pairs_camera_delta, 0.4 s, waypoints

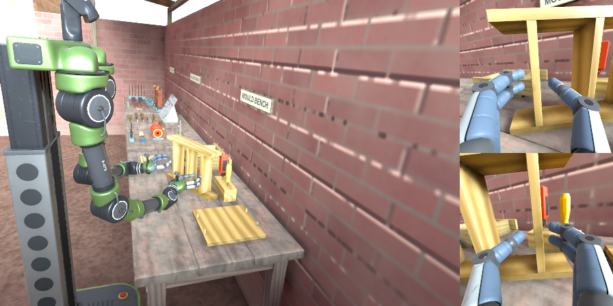R -182 130 1546, 72 -32 62, 69 27 -66, 38, tips 0 -28 145, 12 27 147, -12 27 147. L -366 39 1698, 77 -34 54, 63 44 -64, 38, tips 0 28 146, 12 -27 147, -12 -27 147. Base. Camera 745, 8 -95 -31

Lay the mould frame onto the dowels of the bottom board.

R: grip=+1 thumb thumb_x=+0 thumb_y=-1 thumb_z=+0 index index_x=+0 index_y=+0 index_z=+1 middle middle_x=+0 middle_y=+0 middle_z=+1 | L: position x=+6 y=+20 z=+17 rotation rx=-8.2 ry=-2.3 rz=-5.5 grip=-1 thumb thumb_x=+0 thumb_y=+0 thumb_z=+0 index index_x=+0 index_y=+0 index_z=+0 middle middle_x=+0 middle_y=+0 middle_z=+0 | base forward=+0 left=+0 turn_left=+0.0
